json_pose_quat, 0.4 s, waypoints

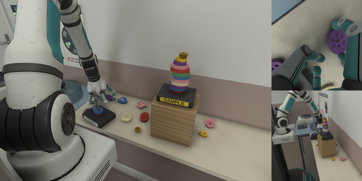R 504 222 9, 15 -3 -99, 10 -99 4, 54, tips 0 15 127, 59 -21 147, 36 52 147, -16 22 108, -26 -9 109. Camera -78 -296 523, 76 40 -51, 45 -89 -3
{"arm": {"position": [0.504, 0.222, 0.009], "rotation": [0.018, 0.996, 0.052, 0.073], "gripper": 0.054, "thumb": [0.000, 0.015, 0.127], "index": [0.059, -0.021, 0.147], "middle": [0.036, 0.052, 0.147], "ring": [-0.016, 0.022, 0.108], "little": [-0.026, -0.009, 0.109]}}

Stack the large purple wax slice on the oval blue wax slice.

{"arm": {"position": [0.504, 0.221, 0.031], "gripper": 0.051, "index": [0.055, -0.014, 0.147], "middle": [0.037, 0.045, 0.147]}}
